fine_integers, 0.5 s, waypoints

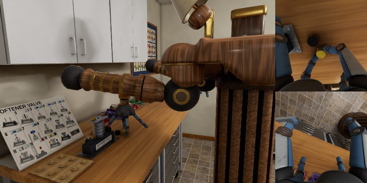R 248 -723 1132, 0 0 -100, 25 97 0, 195, tips 0 -110 179, 109 0 179, 0 109 179, -109 0 179. L 542 -69 975, 0 0 -100, 69 -72 0, 30, tips 0 23 178, 145 0 159, 0 -26 178, -142 0 161. Base. Camera -104 876 1411, 50 -85 -15, -87 -50 -3
24768,-72307,113247,-3878,-31156,-28,19540,0,-10958,17893,10939,2,17899,0,10938,17899,-10939,2,17899,54223,-6869,97494,-29152,-11701,42,2956,0,2341,17834,14455,10,15896,40,-2575,17831,-14189,-9,16130,0,0,0

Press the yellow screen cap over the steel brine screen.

24761,-72286,113263,-3875,-31155,-24,19540,0,-10955,17894,10935,2,17900,0,10935,17900,-10935,2,17900,54297,-5866,104357,-29088,-11833,52,1372,0,1631,17495,12809,11,17062,31,-1542,17280,-12901,-10,17127,2,-9,-4
